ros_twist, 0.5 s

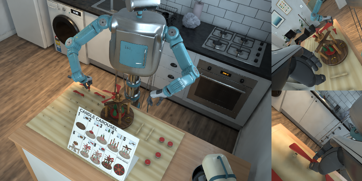R 257 -309 953, 0 0 -100, -95 30 0, 0, tips 15 36 124, 16 60 125, 7 44 66. L 478 237 1180, 0 0 -100, -10 100 0, 21, tips 16 -29 125, 24 -64 125, 7 -65 126. Base. Camera 1481 278 2264, -70 -12 -70, -24 97 8

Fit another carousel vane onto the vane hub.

right_twist: {linear: {x: 0.036, y: 0.079, z: 0.140}, angular: {x: 0.00, y: 0.00, z: -0.93}}
right_gripper: {position: 0.001}
right_thumb: {thumb_x: 0.000, thumb_y: 0.000, thumb_z: 0.000}
right_index: {index_x: 0.000, index_y: 0.000, index_z: 0.000}
right_middle: {middle_x: 0.000, middle_y: 0.002, middle_z: -0.005}
left_twist: {linear: {x: 0.000, y: 0.000, z: 0.000}, angular: {x: 0.00, y: 0.00, z: 0.00}}
left_gripper: {position: 0.020}
left_thumb: {thumb_x: 0.000, thumb_y: 0.000, thumb_z: 0.000}
left_index: {index_x: 0.000, index_y: 0.000, index_z: 0.000}
left_middle: {middle_x: 0.000, middle_y: 0.000, middle_z: 0.000}
cmd_vel: {linear: {x: 0.000, y: 0.000}, angular: {z: 0.000}}
